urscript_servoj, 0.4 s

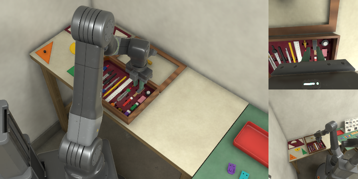R joints -56 34 100 0 47 19, 351 317 49, 0 0 -100, 60 -80 0, 22. Torso joints 370. Base. Camera 109 -518 1148, 16 59 -79, 97 -25 0
servoj([-0.9798, 0.5874, 1.7392, 0.0008, 0.8160, 0.3386])
rq_move(205)
set_torso([0.370])
set_base([0.000, 0.000, 0.0000])

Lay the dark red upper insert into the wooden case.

servoj([-1.1111, 0.6093, 1.5587, -0.0014, 0.9753, 0.1836])
set_base([0.000, 0.000, -0.0001])
